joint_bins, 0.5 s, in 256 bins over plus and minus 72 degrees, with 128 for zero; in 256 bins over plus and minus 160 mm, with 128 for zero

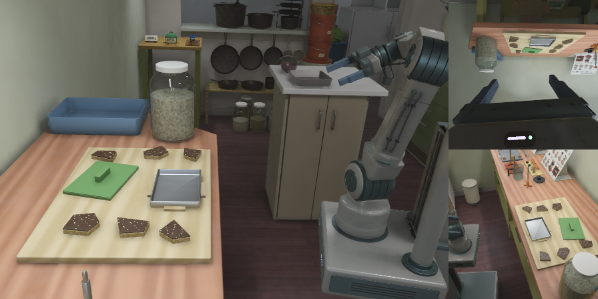R joints 69 -22 -28 120 52 100 69, 173 -207 351, 88 20 -42, -26 96 -9, 110. Torso joints 557. Base. Camera 304 1083 649, 15 -90 -41, -98 -18 3

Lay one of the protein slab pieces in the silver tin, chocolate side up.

128 128 127 128 128 129 127 255 128 214 125 121
